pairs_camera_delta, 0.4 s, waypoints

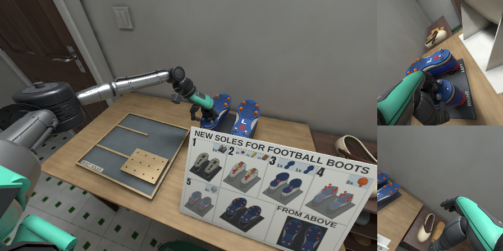R 462 -157 136, 4 71 70, 34 -67 66, 96, tips 15 -12 123, 21 106 124, 4 106 125, -13 107 122, -28 104 102. L 62 -19 612, 4 71 71, -100 -3 9, 16, tips 18 -26 107, 17 -71 107, 6 -44 71, -10 -41 63, -21 -39 57. Base. Head 20 39. Camera 554, -4 -71 -71

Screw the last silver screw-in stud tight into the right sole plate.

R: position x=+0 y=+0 z=+0 | L: position x=-5 y=-31 z=-24 rotation rx=+0.1 ry=-0.3 rz=-0.3 grip=+9 thumb thumb_x=-1 thumb_y=+7 thumb_z=+0 index index_x=+0 index_y=-4 index_z=+0 middle middle_x=+0 middle_y=+0 middle_z=+3 ring ring_x=+0 ring_y=+1 ring_z=+3 little little_x=+0 little_y=+0 little_z=+2 | base forward=+0 left=+0 turn_left=+0.0
